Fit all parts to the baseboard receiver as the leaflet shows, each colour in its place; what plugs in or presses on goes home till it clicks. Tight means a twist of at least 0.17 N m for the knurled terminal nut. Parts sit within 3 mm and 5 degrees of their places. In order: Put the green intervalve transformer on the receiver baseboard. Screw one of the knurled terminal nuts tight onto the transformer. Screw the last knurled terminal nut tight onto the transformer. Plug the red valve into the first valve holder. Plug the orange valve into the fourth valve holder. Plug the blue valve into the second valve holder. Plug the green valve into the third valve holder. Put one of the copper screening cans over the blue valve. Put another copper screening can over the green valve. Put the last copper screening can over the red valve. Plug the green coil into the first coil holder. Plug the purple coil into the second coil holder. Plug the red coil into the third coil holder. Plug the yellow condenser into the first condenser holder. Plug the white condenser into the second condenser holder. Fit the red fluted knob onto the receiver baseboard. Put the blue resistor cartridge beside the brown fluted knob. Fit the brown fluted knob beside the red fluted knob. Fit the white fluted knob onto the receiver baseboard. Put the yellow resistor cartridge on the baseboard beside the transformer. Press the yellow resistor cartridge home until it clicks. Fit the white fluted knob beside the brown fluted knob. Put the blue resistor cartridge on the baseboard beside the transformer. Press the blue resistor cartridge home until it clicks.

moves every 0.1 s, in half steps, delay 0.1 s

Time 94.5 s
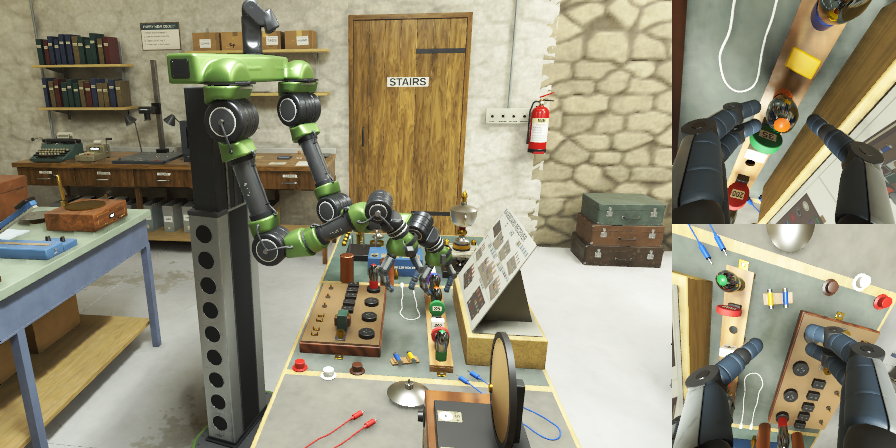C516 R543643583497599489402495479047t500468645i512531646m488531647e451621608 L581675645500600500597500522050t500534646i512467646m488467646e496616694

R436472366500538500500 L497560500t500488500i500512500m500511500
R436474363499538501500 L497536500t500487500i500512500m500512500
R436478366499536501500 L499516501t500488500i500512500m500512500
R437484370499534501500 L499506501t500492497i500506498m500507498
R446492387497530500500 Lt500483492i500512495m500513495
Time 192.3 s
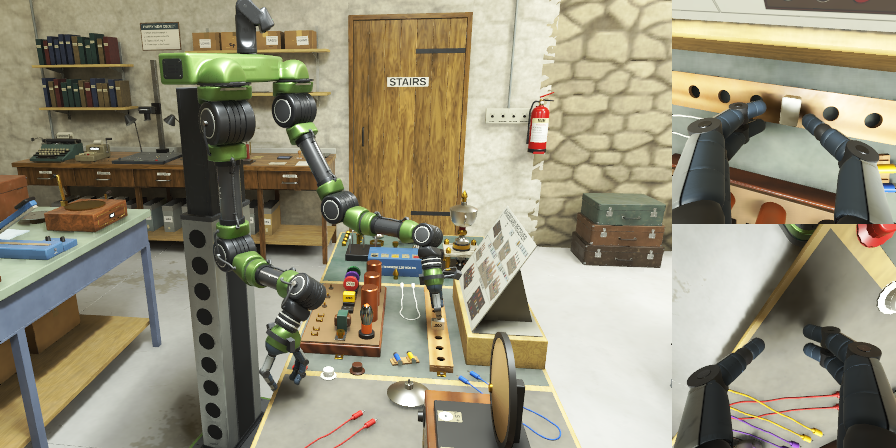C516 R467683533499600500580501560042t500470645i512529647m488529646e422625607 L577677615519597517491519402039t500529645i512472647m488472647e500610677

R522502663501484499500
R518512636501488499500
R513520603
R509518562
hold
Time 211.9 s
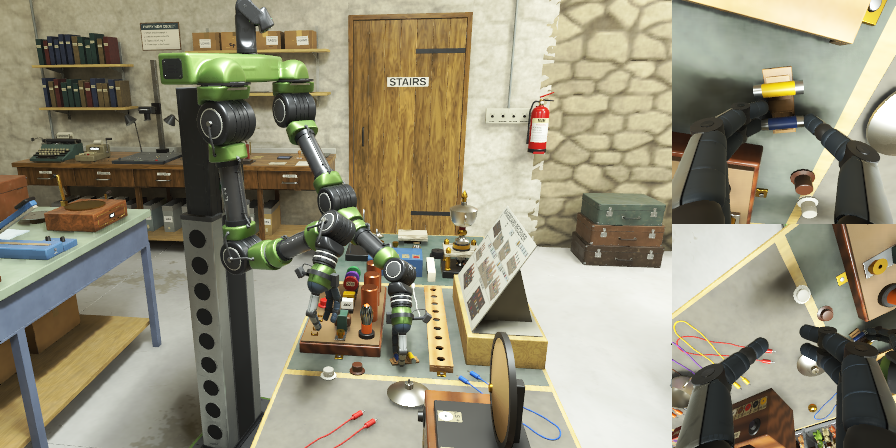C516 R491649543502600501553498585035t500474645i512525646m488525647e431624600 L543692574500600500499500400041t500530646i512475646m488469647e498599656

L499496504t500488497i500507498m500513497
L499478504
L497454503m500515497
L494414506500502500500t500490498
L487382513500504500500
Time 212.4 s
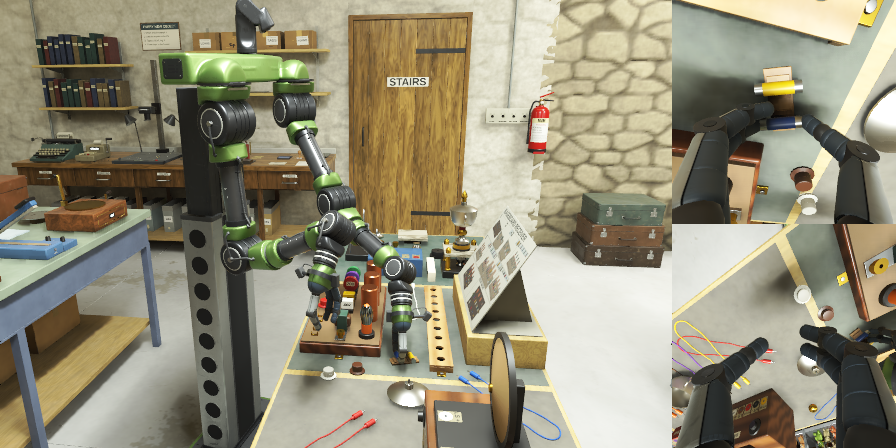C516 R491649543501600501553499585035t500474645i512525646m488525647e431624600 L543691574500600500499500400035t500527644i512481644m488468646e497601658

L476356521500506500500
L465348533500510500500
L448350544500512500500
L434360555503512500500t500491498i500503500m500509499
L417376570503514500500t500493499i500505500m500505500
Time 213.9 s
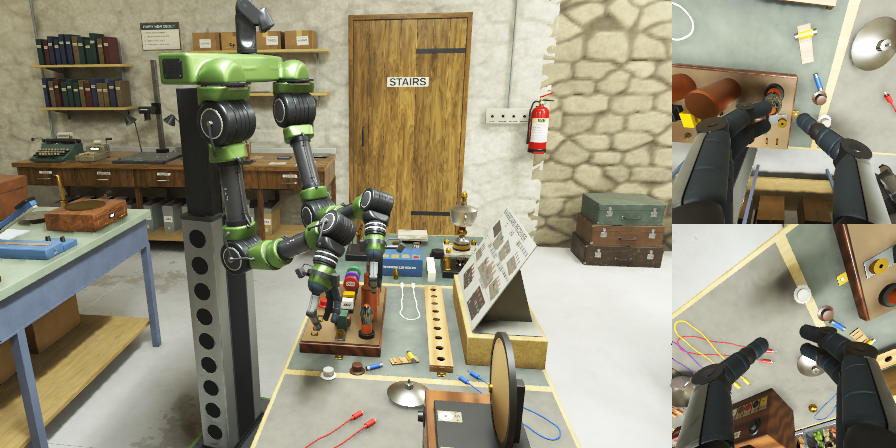C516 R491649543501600501553499585035t500474645i512525646m488525647e431624600 L525645589500600500487500401027t500523646i512479647m488478646e483616675

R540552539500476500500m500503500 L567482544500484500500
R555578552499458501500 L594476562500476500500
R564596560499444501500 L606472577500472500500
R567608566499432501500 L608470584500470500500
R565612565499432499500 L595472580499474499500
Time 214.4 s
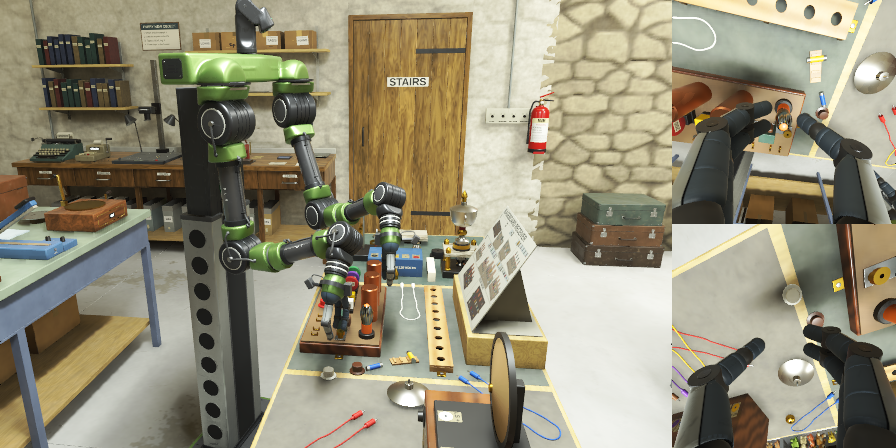C516 R499660550500600501535499594042t500470645i512529646m488529647e429624602 L539641597500600500499500400027t500523646i512479647m488478646e487616677

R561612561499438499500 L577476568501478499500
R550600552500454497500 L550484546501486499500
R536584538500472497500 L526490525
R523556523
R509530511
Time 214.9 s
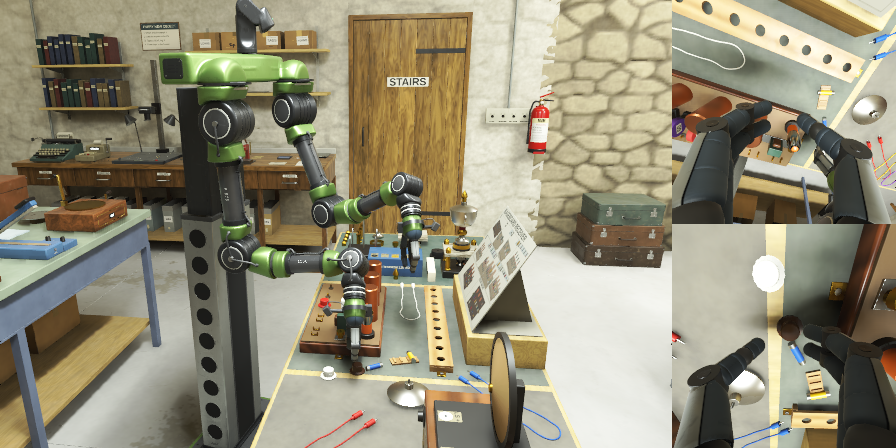C516 R510680561499600500499500600042t500470645i512529646m488529647e427625603 L554637609500600500513500401027t500523646i512479647m488478646e492615680

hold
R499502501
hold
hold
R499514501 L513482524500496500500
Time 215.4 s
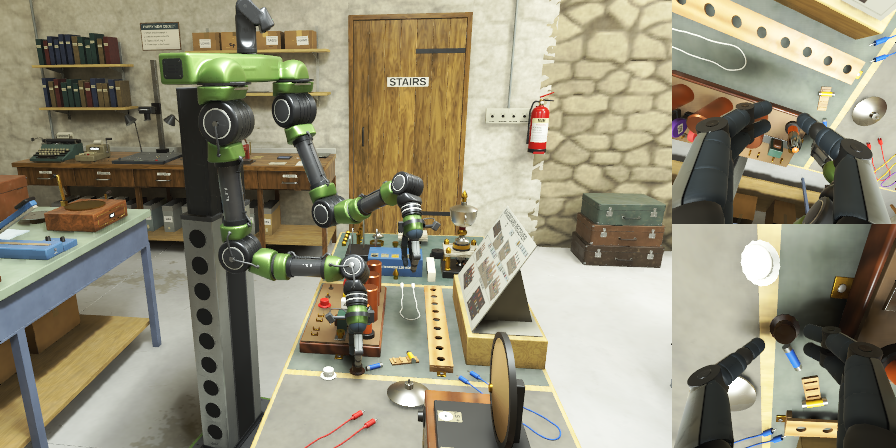C516 R512686563500600500495500600042t500470645i512529646m488529647e428625603 L554637610500600500513500401027t500523646i512479647m488478646e492615680

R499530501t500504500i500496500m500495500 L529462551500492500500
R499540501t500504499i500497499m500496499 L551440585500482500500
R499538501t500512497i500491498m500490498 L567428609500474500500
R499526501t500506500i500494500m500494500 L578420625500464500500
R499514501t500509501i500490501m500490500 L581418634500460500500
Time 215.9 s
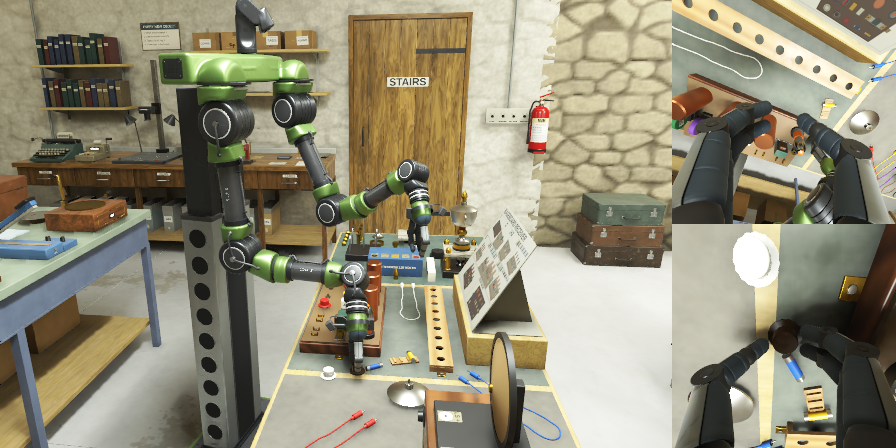C516 R512691563500600500495500600034t500475644i512526646m488525646e428625603 L561629621500600500521500402027t500523646i512479647m488478646e496614683

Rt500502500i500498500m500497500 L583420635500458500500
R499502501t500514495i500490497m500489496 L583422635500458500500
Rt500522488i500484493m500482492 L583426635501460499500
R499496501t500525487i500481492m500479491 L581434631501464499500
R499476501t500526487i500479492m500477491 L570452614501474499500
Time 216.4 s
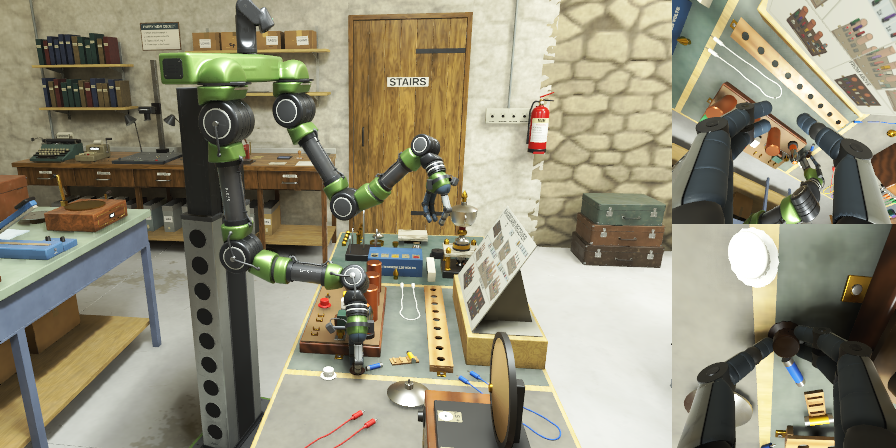C516 R512693563500600500496500600020t500482643i512519645m488519646e429624603 L581612651500600500551499414027t500523646i512479647m488478646e507611690

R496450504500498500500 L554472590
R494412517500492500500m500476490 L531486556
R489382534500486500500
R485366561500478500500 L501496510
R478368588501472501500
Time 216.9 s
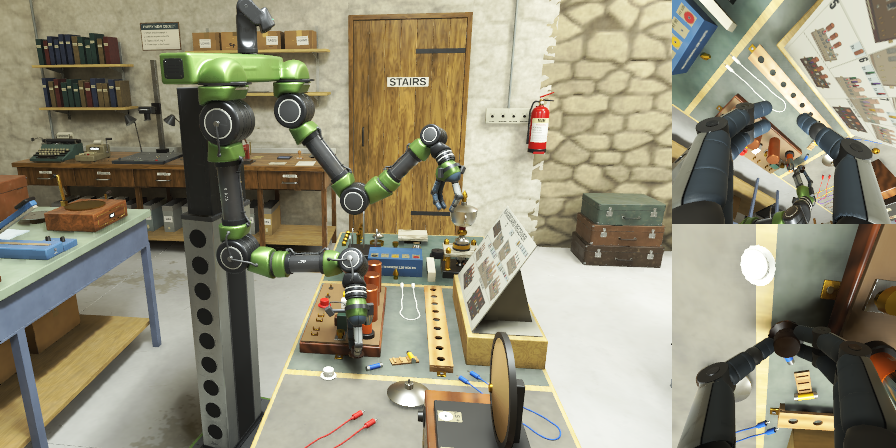C516 R512682565500600500492500600019t500483643i512519645m488519646e426625604 L590607665500600500558500419027t500523646i512479647m488478646e515607695

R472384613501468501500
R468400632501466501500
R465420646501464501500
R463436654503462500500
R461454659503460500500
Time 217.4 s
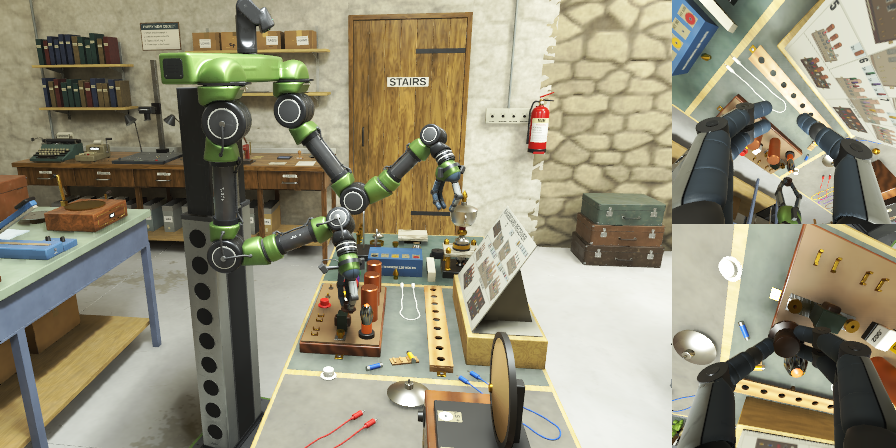C516 R507658588500600500471501596019t500483643i512519645m488519646e418624604 L590607666501600500558500418027t500523646i512479647m488478646e515607695

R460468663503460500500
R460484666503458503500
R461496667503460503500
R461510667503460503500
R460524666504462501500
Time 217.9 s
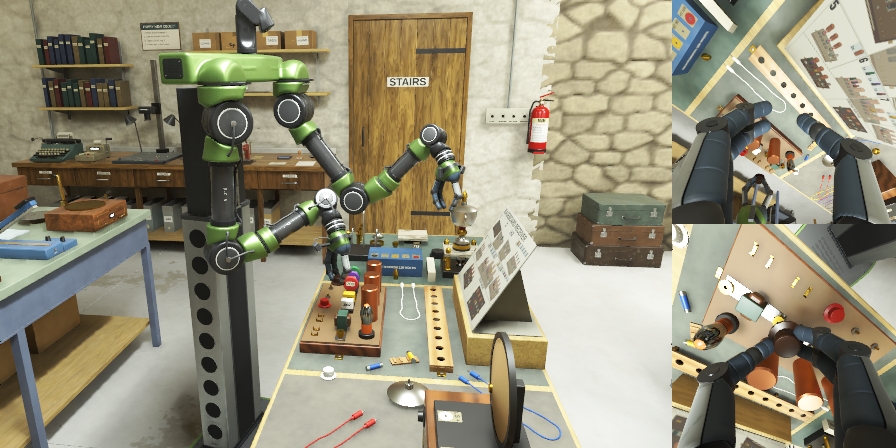C516 R499652624500600500443500582019t500483643i512519645m488519646e416624600 L590607665501600500558500418027t500523646i512479647m488478646e515607695

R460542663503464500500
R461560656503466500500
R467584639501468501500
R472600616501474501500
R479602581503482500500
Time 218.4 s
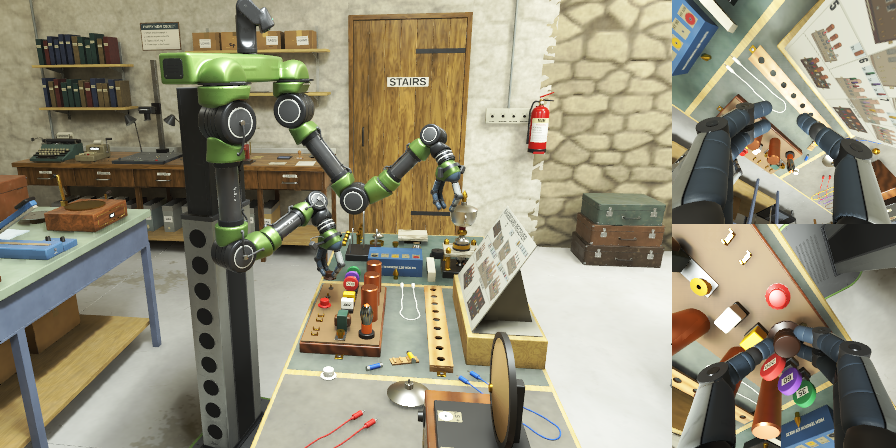C516 R492663655499600500425500566019t500483643i512519645m488519646e423625602 L590607666501600500558500418027t500523646i512479647m488478646e515607695

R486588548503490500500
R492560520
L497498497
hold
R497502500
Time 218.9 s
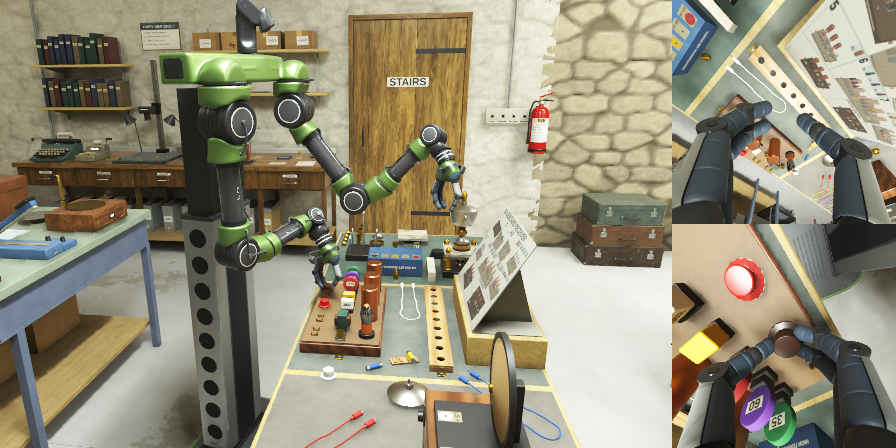C516 R490677663499600501421499561019t500483643i512519645m488519646e425625605 L590607666501600500558500418027t500523646i512479647m488478646e515607695

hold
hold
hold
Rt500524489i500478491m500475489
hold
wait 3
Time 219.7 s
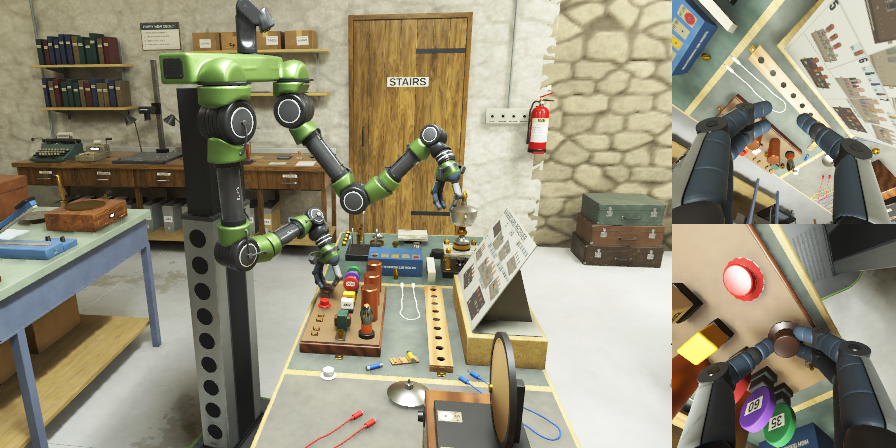C516 R490677663499600501421499561019t500482643i512518645m488519646e425625605 L590607665501600500558500418027t500523646i512479647m488478646e515607695

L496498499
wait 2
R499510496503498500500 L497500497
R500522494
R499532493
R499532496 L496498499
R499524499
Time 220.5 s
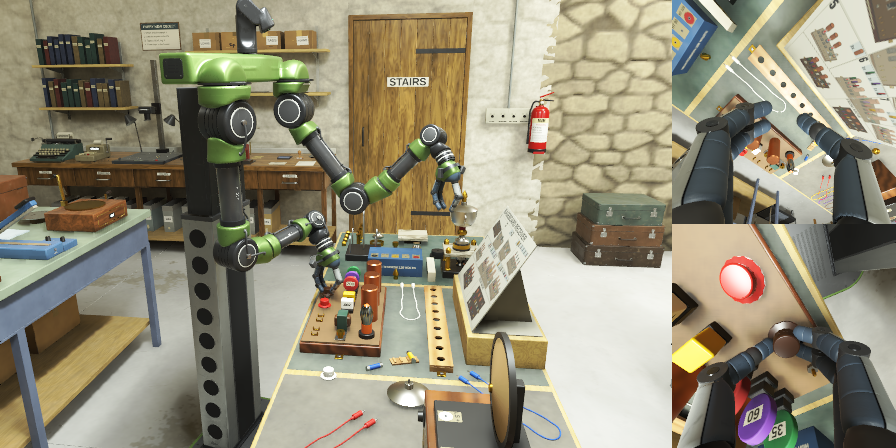C516 R490680663499600502420498560019t500482643i512518645m488519646e424625604 L590607665501600500558500418027t500523646i512479647m488478646e515607695

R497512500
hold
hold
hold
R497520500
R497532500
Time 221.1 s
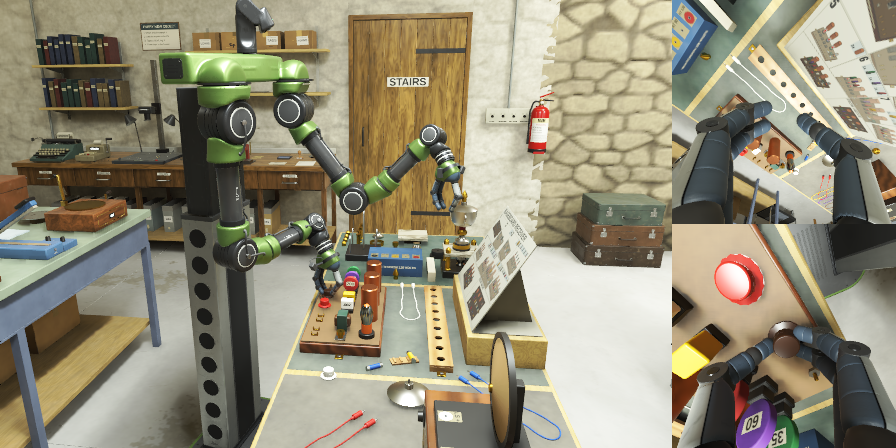C516 R490682663499600502420498560019t500482643i512518645m488519646e424625604 L589607665501600500558500418027t500523646i512479647m488478646e515607695

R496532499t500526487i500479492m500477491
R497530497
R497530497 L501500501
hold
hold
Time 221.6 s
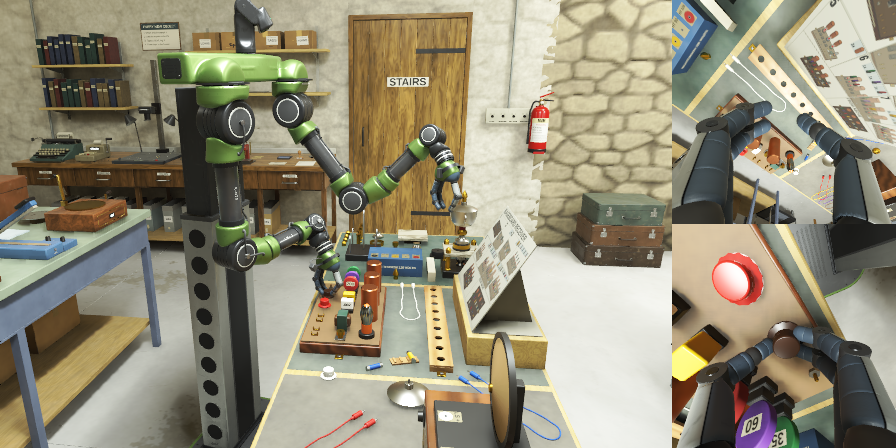C516 R490682663499600503420497560019t500482643i512518645m488519645e424624604 L589607665501600500558500418027t500523646i512479647m488478646e515607695

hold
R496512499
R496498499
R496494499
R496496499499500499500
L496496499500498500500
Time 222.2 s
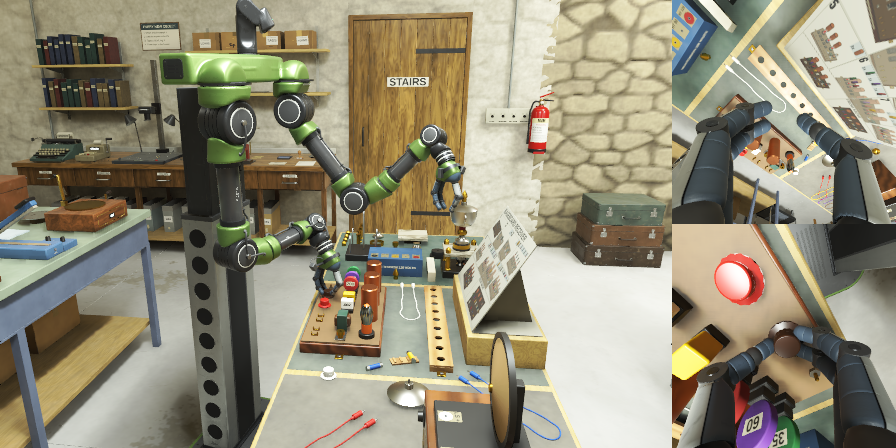C516 R490682663498600502420497560019t500483643i512519646m488519646e424625604 L590608665501600500558500418027t500523646i512479647m488478646e515607695

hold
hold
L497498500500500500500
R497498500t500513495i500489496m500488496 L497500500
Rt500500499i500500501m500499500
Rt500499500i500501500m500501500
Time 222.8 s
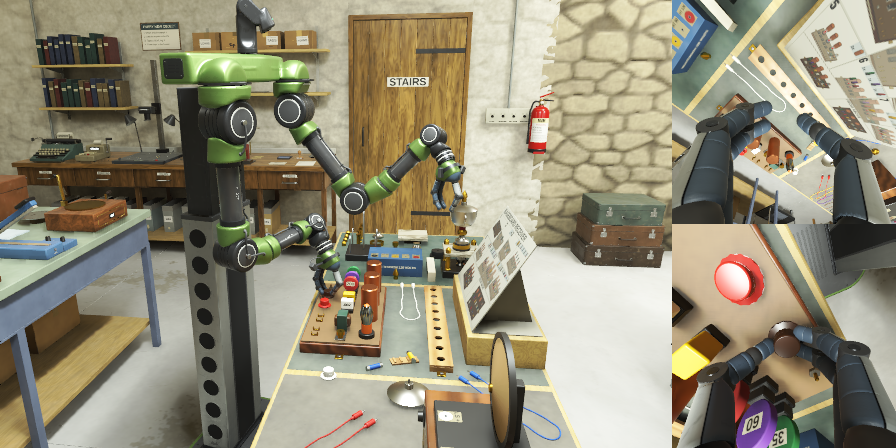C516 R490682663499600502420498560019t500483643i512519646m488519646e424625603 L590607665500600500558500419027t500523646i512479647m488478646e515607695

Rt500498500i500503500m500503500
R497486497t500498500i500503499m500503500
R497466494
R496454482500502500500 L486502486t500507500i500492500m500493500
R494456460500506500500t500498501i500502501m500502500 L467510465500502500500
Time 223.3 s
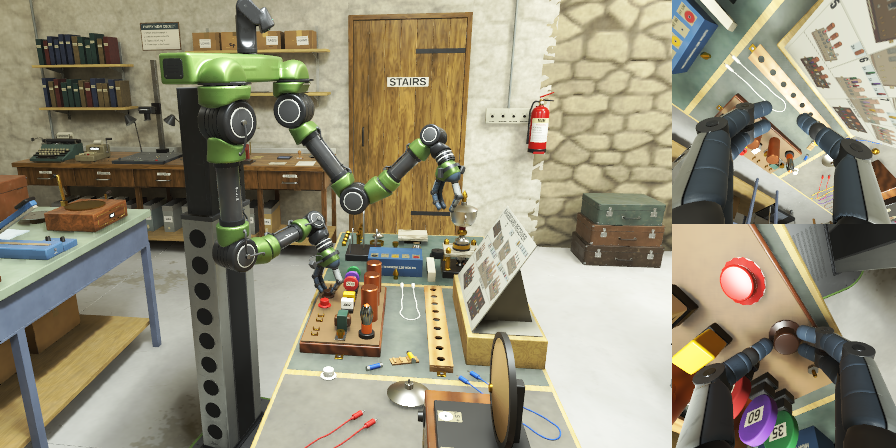C516 R490679662499600502420498560027t500479643i512522646m488523647e424625603 L590607665500600500558500419028t500523646i512479647m488478646e515607695

R488462427500514500500t500497502i500502501m500502500 L440524435500506500500
R482464390500528500500t500496502i500502501 L418540410500510500500
R478460360500540500500 L400552390500514500500
R475458343500552500500t500498501i500501500m500501500 L392560382500518500500
R475456337499560499500 L391564380500520500500
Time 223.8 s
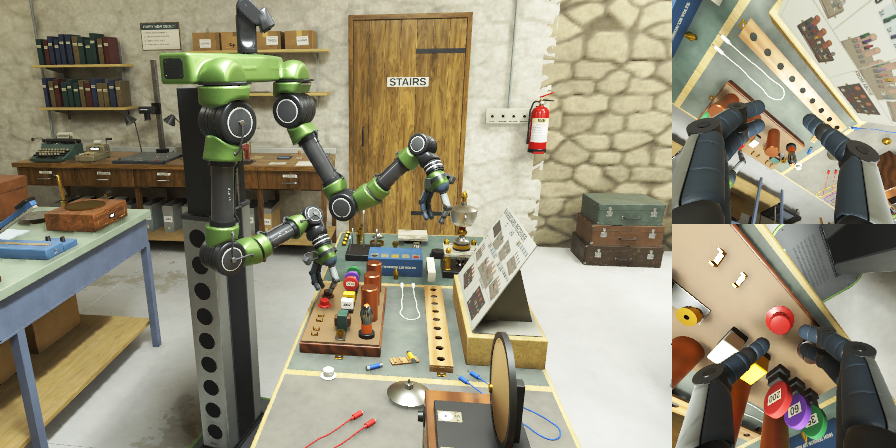C516 R488671647499600503429497570032t500475645i512524647m488525647e416624595 L578613652500600500555500416042t500530646i512471647m488471646e506612691

R475458335497566500500t500499500i500501500 L391566383500522500500
R477458336497572500500t500499500 L391566383500524500500
R477458336497574500500 L392568385499526501500
R475458337497576500500 L393568383499526501500
R475460337497578500500 L393568383499526501500
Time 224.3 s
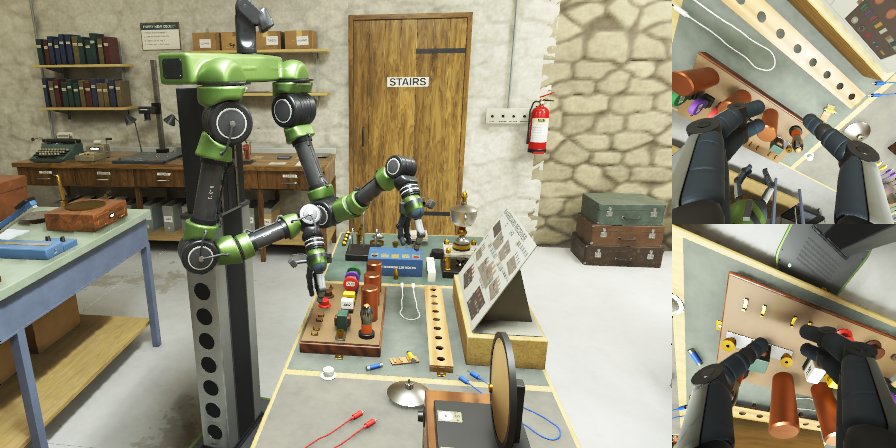C516 R484663613501600503468497595035t500474645i512525647m488525647e400621593 L556626628501600501541500409042t500530646i512471647m488471646e490617687

R475462337497578500500 L393568383500526500500
R477462336497578500500 L393568383499528499500
R477462336497576500500 L392570385497528500500
R477462333499576501500 L392570385499528501500
R477462333497572500500 L393570386499526501500
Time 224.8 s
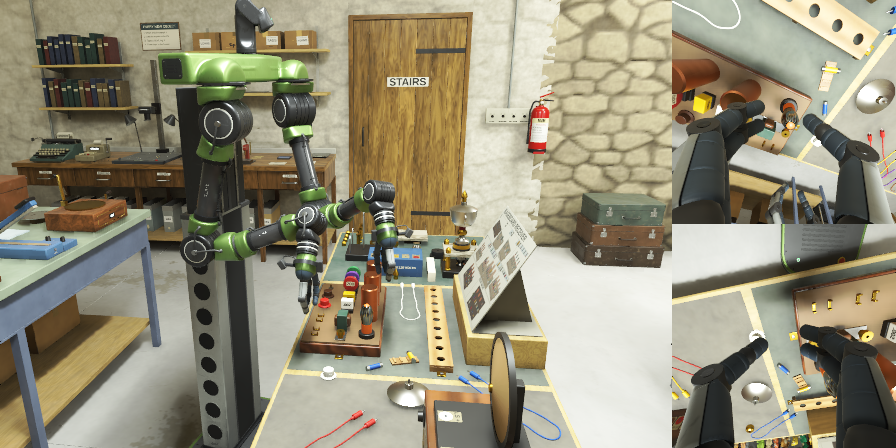C516 R479655579502600503522497598035t500474645i512525647m488525647e399621608 L534641603501600501522500403042t500530646i512471647m488471646e481619683

R477464330494566500500 L395572385499526501500
R477468333494560500500 L395574385497526500500
R477470336493552499500 L396576386497526500500
R478476352496542501500 L396580389497524500500
R482486376499530501500 L400584390497522500500
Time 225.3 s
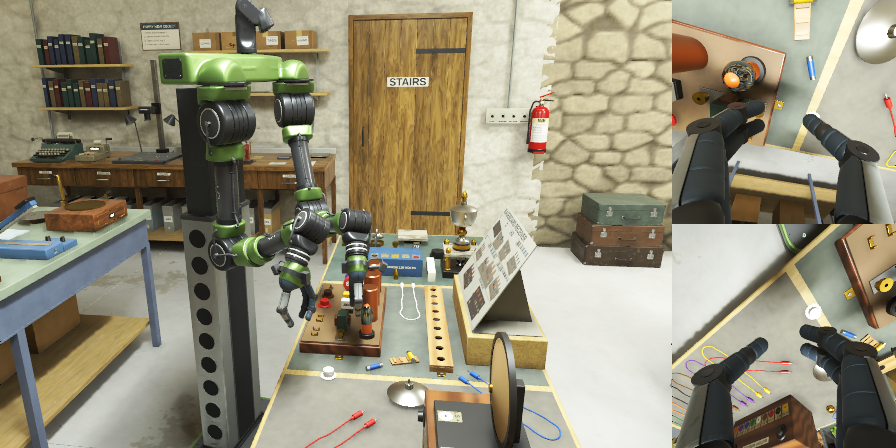C516 R474648545504600501563497578035t500474645i512525647m488525647e420624608 L513656579500600501504501400042t500530646i512471647m488471646e477617674

R487494414503520503500 L406594399499520501500
R494498452 L419604411499518501500
L439606437497514500500
L463596463
L483572486497504500500
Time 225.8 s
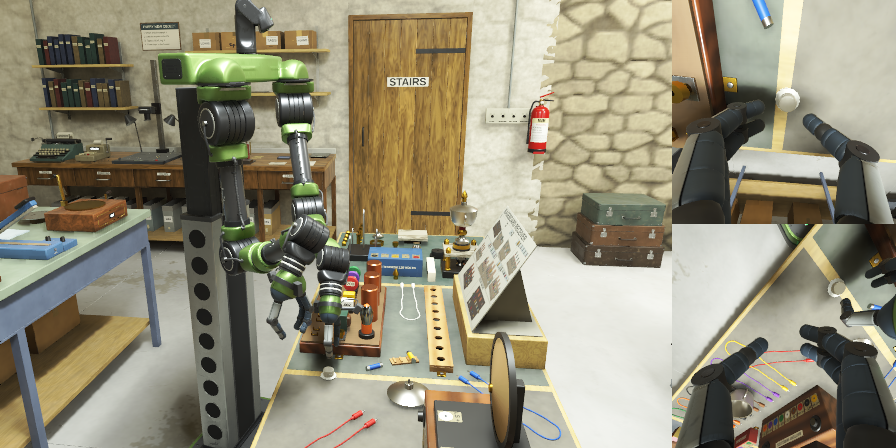C516 R472647528503600501573497568035t500474645i512525647m488525647e430624598 L493679558500600501488501401042t500530646i512471647m488471646e474610659

L497540497
hold
L501504501
hold
hold
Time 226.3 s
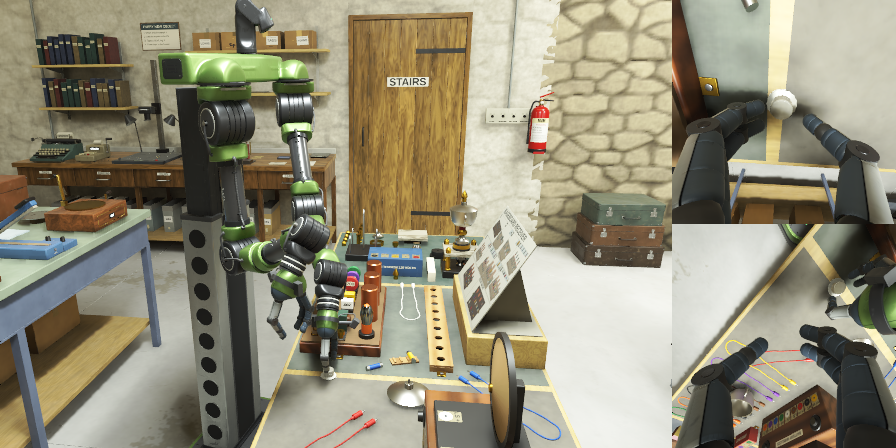C516 R472647528502600501573498568035t500474645i512525647m488525647e430624598 L492686557500600500488500401042t500530646i512471647m488471646e474607655

hold
hold
R499498504 L501498504
R500498506
hold
L499498504
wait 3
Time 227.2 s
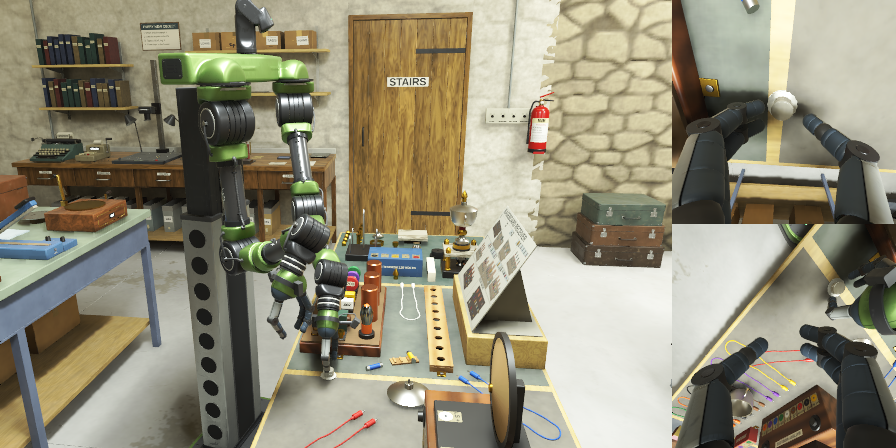C516 R472646528502600501573498568035t500474645i512525647m488525647e430624598 L493686557500600500488500401042t500530646i512471647m488471646e474607656

L499512504
L499528504t500496500i500505500m500504500
L499538504t500495499i500504499m500503500
L497536503t500487496i500510497m500509498
L497526503t500494500i500506500m500506500
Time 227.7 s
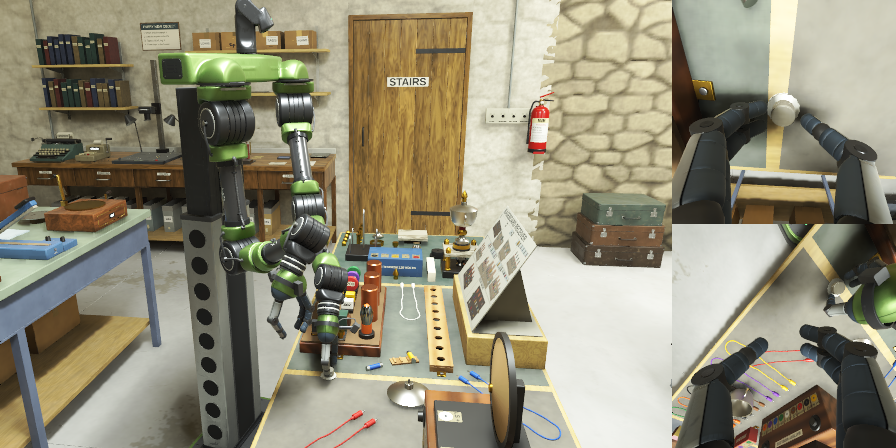C516 R472646528502600501573498568035t500474645i512525647m488525647e430624598 L493690557500600500488500401035t500526645i512474646m488474646e475607654

L499514504t500495500m500505500
L500506503t500492498i500507499m500507499
Lt500480491i500516494m500516494
Lt500473486i500522491m500522491
L499496501t500475487
